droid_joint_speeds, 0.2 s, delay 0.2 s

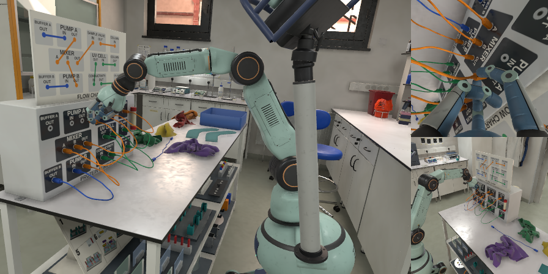R joints -18 13 76 -20 43 25, 639 152 241, 64 2 -77, 77 2 64, 19, tips 0 29 102, 12 -4 141, -11 1 141. Torso joints 145. Base. Camera 10 928 455, 27 -93 -25, -95 -29 8

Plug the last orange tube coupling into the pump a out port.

[0.00, 0.01, -0.01, 0.00, 0.00, 0.00, 0.89, 0.000, 0.000, 0.000, 0.000, 0.000, 0.000, 0.000, 0.000, 0.000, 0.000, 0.000, 0.000, 0.00]
